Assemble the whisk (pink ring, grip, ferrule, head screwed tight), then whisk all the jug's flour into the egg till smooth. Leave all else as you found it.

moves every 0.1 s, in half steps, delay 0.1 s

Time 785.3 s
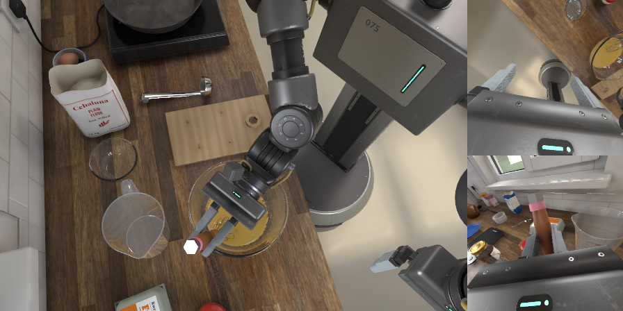C565 R493655275438526426423500564024e523592370 L569631254500600500431500572110e618571294

R555498580
R503498595
R455498585
R415500547
R401502498
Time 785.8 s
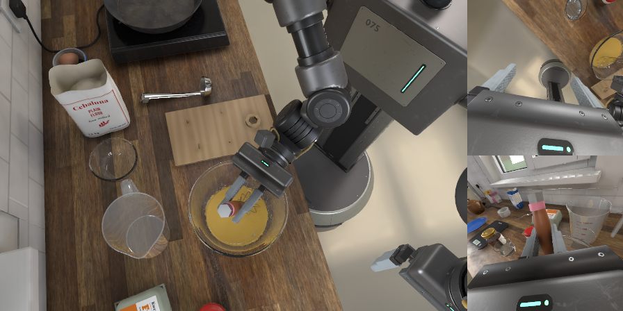C565 R501655292439525425423500563024e522587375 L569631255500600500431500572110e618571294

R418502447e463518509
R459500413e532510467
R523496406e572512441
R574494423e572518441
R597498475e544514464
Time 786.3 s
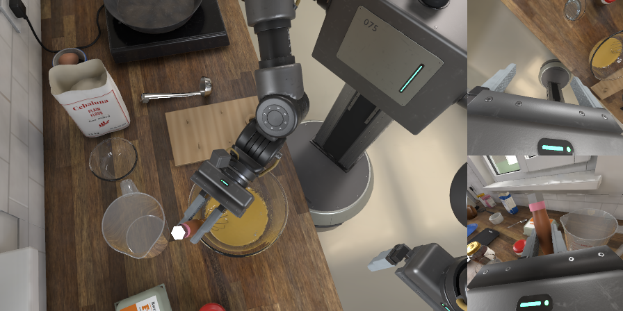C565 R486655279438526425423500564024e519591373 L568631255500600500431500572110e618571294

R593498527e531498486
R559500574e503486509
R518498596e472482528
R466498585e442484545
R423500558
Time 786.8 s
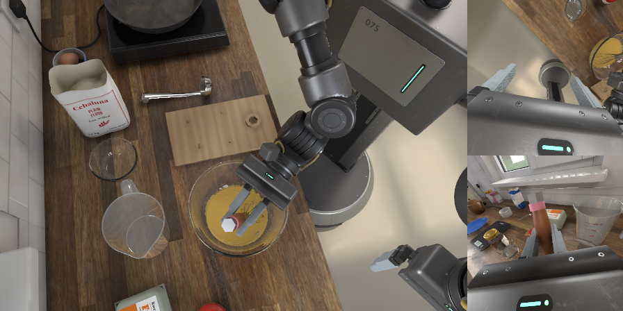C565 R505655284439526425423500563024e523590371 L569631255500600500431500572110e618571294

R403502508
R409502468e458506526
R445498467e498496505
R486494486e509492501
hold
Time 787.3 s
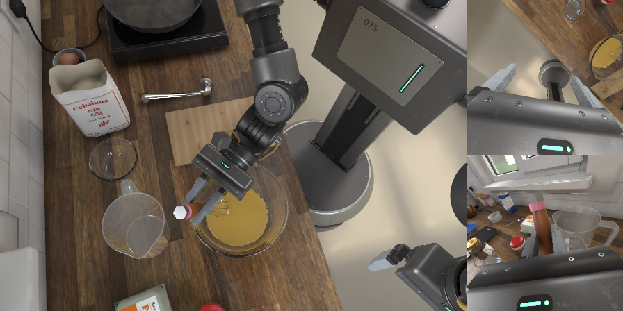C565 R484656289438525426423500564024e511590380 L568631255500600500431500572110e618571294

hold
hold
hold
R500500500
hold
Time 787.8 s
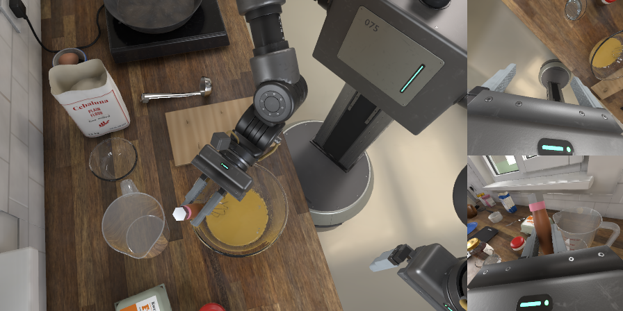C565 R485655289438525425423500564024e511589380 L568631255500600500431500572110e618571294

hold
R499500503
hold
hold
hold
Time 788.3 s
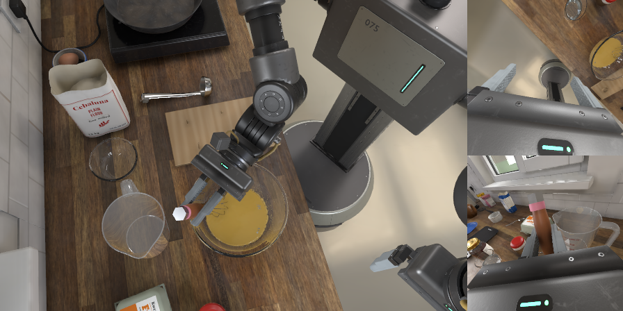C565 R484655289438526425423500564024e511589381 L569631255500600500431500572110e618571294

hold
hold
hold
hold
hold
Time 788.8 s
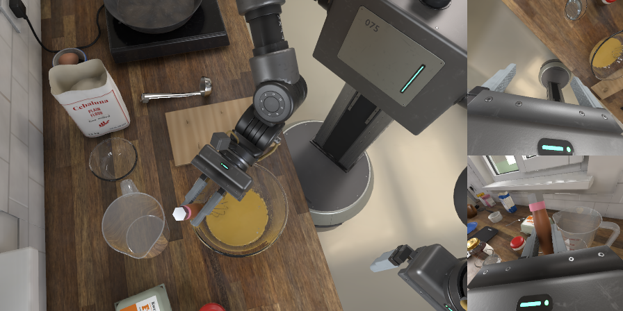C565 R484655289438526425423500564024e511589381 L569631255500600500431500572110e618571294

hold
hold
hold
hold
hold
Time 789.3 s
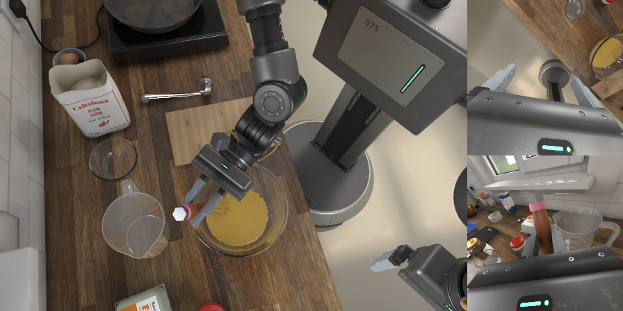C565 R484655289438526425423500564024e511589381 L569631255500600500431500572110e618571294

hold
R503496501
hold
hold
hold
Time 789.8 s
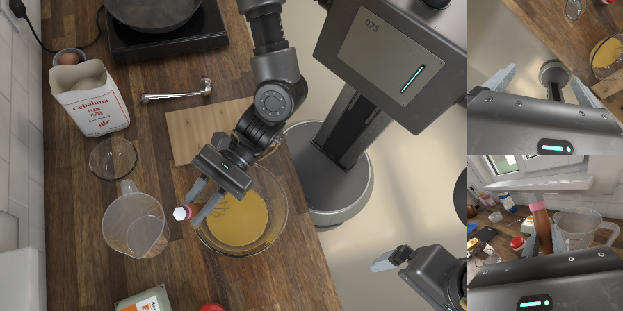C565 R485655289438526425423500564024e511589381 L569631255500600500431500572110e618571294

hold
hold
hold
hold
hold
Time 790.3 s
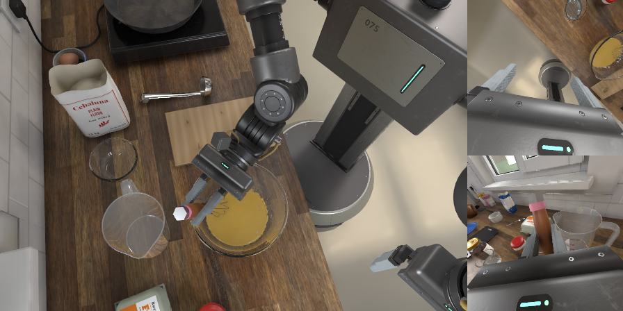C565 R485655289438526425423500564024e511589381 L569631255500600500431500572110e618571294

hold
hold
hold
hold
hold
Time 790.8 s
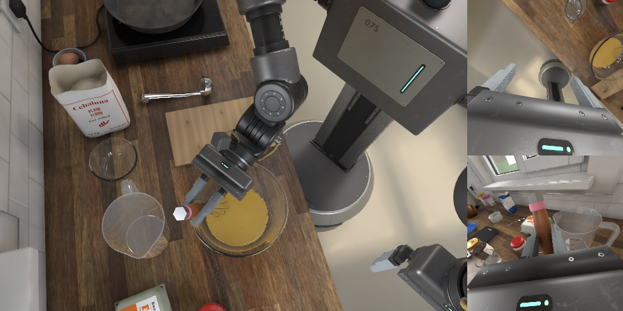C565 R485655289438526425423500564024e511589381 L569631255500600500431500572110e618571294

hold
hold
hold
hold
hold
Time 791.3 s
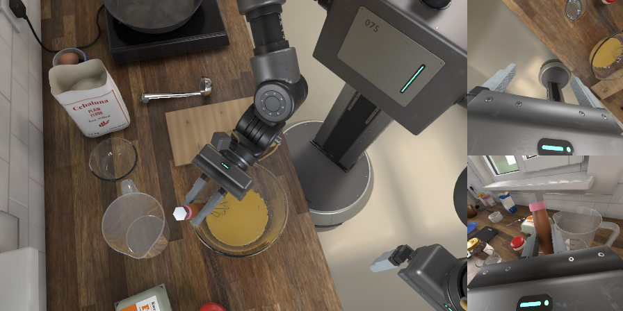C565 R485655289438526425423500564024e511589381 L569631255500600500431500572110e618571294

hold
hold
hold
hold
hold
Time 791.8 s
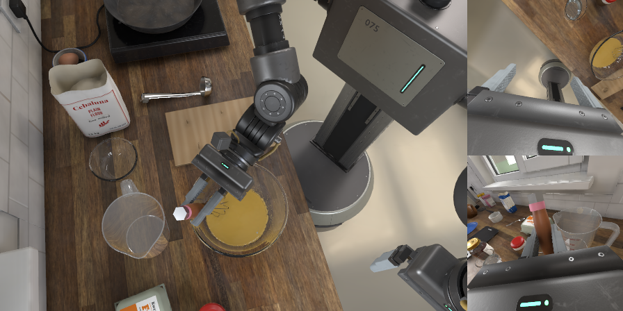C565 R485655289438526425423500564024e511589381 L569631255500600500431500572110e618571294

hold
hold
hold
hold
hold
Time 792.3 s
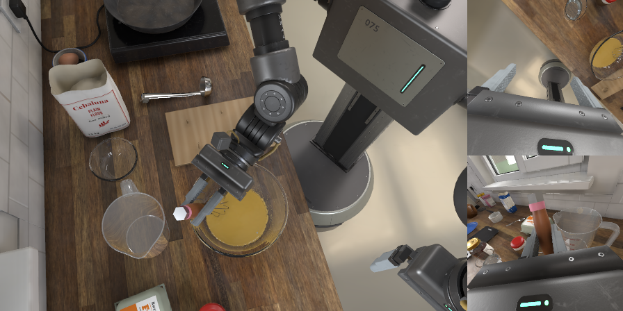C565 R485655289438526425423500564024e511589381 L569631255500600500431500572110e618571294

hold
hold
hold
hold
hold
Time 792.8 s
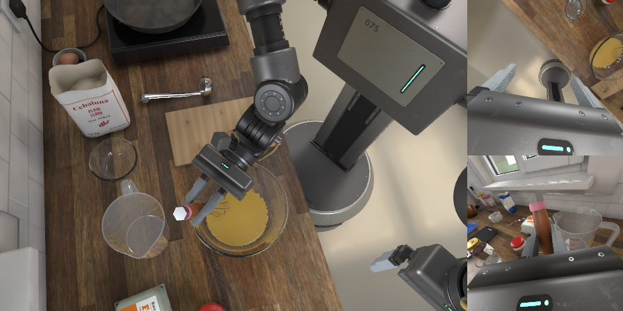C565 R485655289438526425423500564024e511589381 L569631255500600500431500572110e618571294

hold
hold
hold
hold
hold
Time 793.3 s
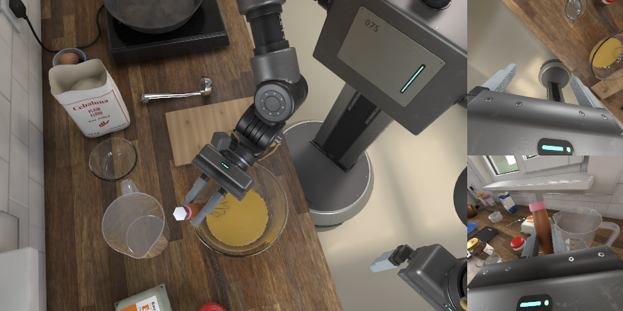C565 R485655289438526425423500564024e511589381 L569631255500600500431500572110e618571294

hold
hold
hold
hold
hold
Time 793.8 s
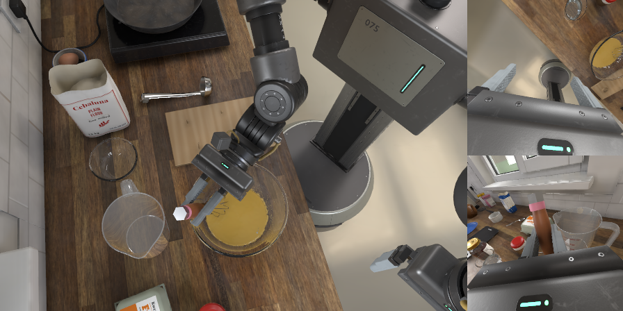C565 R485655289438526425423500564024e511589381 L569631255500600500431500572110e618571294

hold
hold
hold
hold
hold
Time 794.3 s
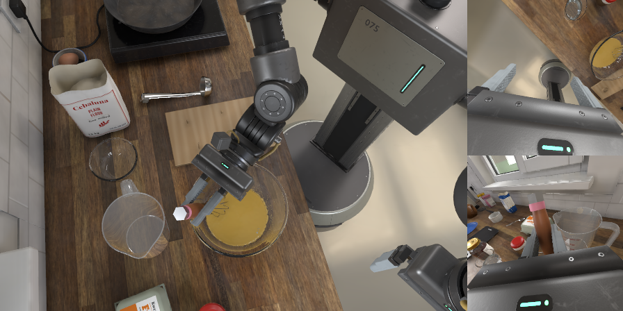C565 R485655289438526425423500564024e511589381 L569631255500600500431500572110e618571294

hold
hold
R537500518
R571502531
R577502499
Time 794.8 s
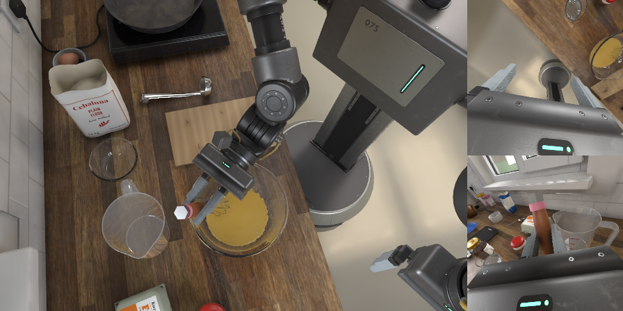C565 R487655290439526425423500563024e512588380 L568631255500600500431500572110e618571294

R555502458
R506504447
R465502464
R455500510
R472496551
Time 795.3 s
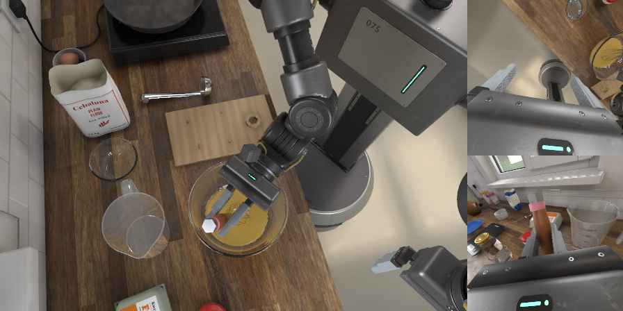C565 R495656284438526426423500564024e519591373 L569632254500600500431500572110e618571294

R520492559
R564492534
R577496482
R557498436e535528455
R504502424e491540471
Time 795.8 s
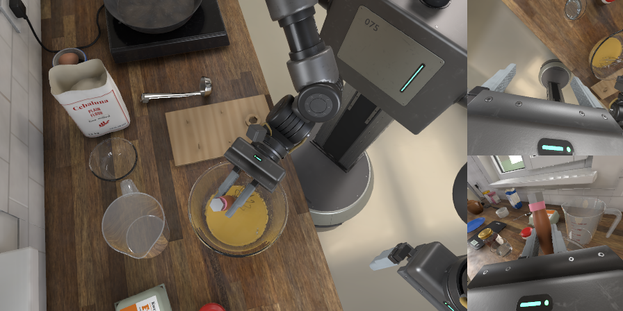C565 R502655291439525425423500563024e523588374 L569631255500600500431500572110e618571294

R456506439
R436504488
R447500530
R490498548
R535496536
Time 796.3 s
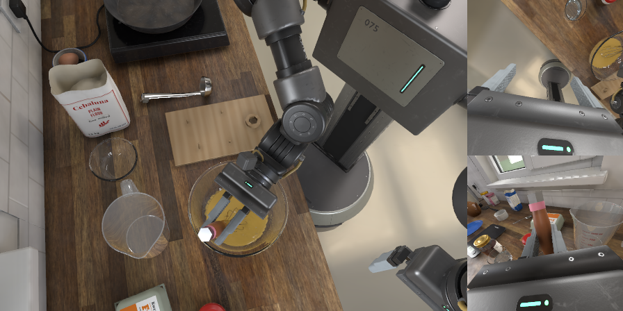C565 R495656281438526426423500564024e516593373 L568631255500600500431500572110e619571294

R550496492
R539496449
R493498434
R446498445e496510495
R421498495e484488519
